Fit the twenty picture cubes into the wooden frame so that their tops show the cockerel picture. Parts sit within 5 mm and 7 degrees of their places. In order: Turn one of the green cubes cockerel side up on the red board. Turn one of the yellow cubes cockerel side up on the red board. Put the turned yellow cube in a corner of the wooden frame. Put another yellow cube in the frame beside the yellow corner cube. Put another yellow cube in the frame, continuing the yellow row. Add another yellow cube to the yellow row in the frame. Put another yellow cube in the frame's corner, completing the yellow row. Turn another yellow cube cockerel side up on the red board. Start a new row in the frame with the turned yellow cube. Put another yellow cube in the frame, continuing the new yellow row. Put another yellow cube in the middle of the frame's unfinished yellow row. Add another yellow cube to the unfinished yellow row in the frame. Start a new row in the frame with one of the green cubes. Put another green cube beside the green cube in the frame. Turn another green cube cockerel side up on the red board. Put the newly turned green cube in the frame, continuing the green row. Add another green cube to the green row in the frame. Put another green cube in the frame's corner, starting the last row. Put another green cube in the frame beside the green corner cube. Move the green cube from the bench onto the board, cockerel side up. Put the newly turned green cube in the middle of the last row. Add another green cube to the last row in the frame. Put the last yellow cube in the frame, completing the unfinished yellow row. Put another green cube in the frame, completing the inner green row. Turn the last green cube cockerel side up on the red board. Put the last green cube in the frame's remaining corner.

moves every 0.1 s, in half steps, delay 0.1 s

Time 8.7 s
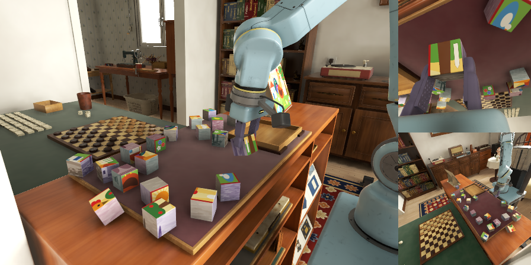C520 R519552379496600505427500431039e589457382

R515510533438500442500e418554605
R515512537436502442500e415568609
R515514537436502442500
R512518538440502444500
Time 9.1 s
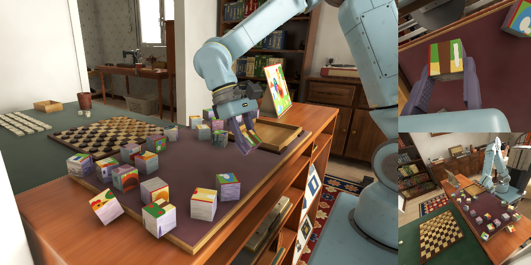C520 R522554387536585461426500432039e573467405

R510526530454502457500
R507532519468500469500
R505530509484500483500
R502522502
